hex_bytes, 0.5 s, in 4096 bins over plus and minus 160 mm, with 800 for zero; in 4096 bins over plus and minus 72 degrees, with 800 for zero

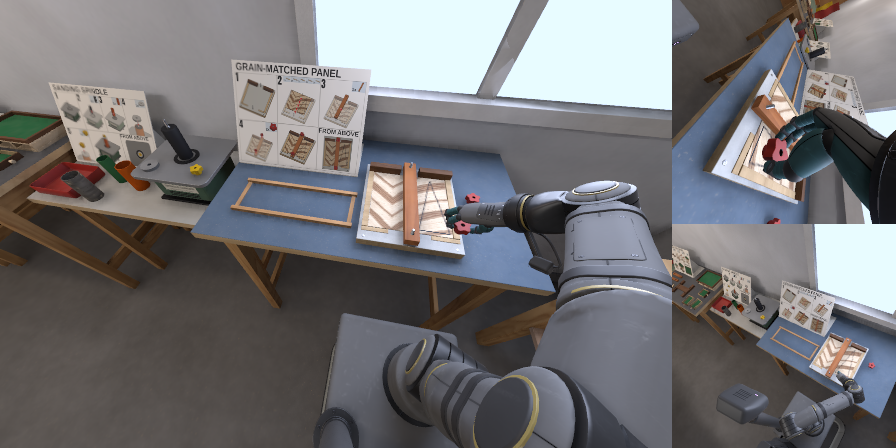R 282 404 293, 18 92 34, -88 0 47, 30, tips 14 17 104, 20 60 106, 5 60 105. Base. Camera 1371, 0 80 60, 100 0 0

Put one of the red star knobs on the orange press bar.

91AB798247C47FE766CF0800800800800800800800800800800800800
